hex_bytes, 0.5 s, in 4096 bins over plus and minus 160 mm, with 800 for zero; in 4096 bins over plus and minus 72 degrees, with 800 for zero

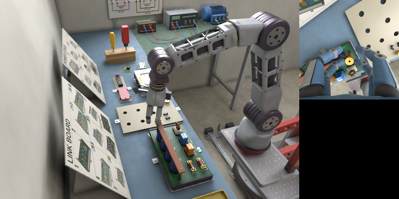R 18 613 663, -7 100 1, 16 0 99, 31, tips 18 -23 146, 18 23 147, -18 20 145, -18 -19 145. Base. Camera 715, 0 62 79, 100 0 0

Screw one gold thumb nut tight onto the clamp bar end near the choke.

7957437F98717F916FC168008008008008008008008198088007D9809800800800
